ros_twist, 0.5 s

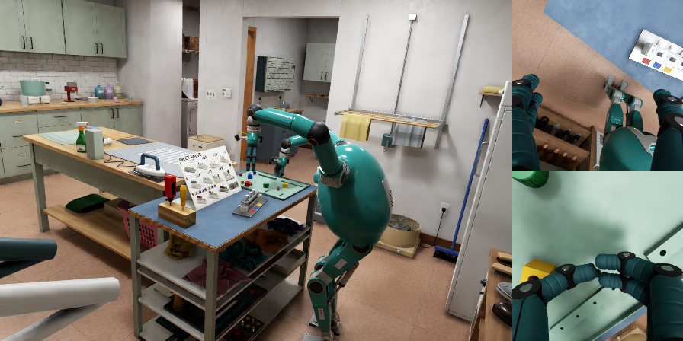R 484 -307 869, 12 4 -99, 62 -78 5, 0, tips 0 -9 129, 12 6 130, -12 8 131. L 398 426 1156, 0 -1 -100, 35 -94 1, 126, tips 0 75 145, 12 -74 147, -12 -74 147. Base. Camera -166 1854 1597, 34 -89 -29, -93 -37 7

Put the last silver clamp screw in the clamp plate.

right_twist: {linear: {x: -0.023, y: -0.030, z: 0.033}, angular: {x: 0.30, y: -0.51, z: 1.11}}
right_gripper: {position: 0.000}
right_thumb: {thumb_x: 0.000, thumb_y: 0.000, thumb_z: 0.000}
right_index: {index_x: 0.000, index_y: 0.000, index_z: 0.000}
right_middle: {middle_x: 0.000, middle_y: 0.000, middle_z: 0.000}
left_twist: {linear: {x: 0.000, y: 0.000, z: 0.000}, angular: {x: 0.00, y: 0.00, z: 0.00}}
left_gripper: {position: 0.126}
left_thumb: {thumb_x: 0.000, thumb_y: 0.000, thumb_z: 0.000}
left_index: {index_x: 0.000, index_y: 0.000, index_z: 0.000}
left_middle: {middle_x: 0.000, middle_y: 0.000, middle_z: 0.000}
cmd_vel: {linear: {x: 0.000, y: 0.000}, angular: {z: 0.000}}
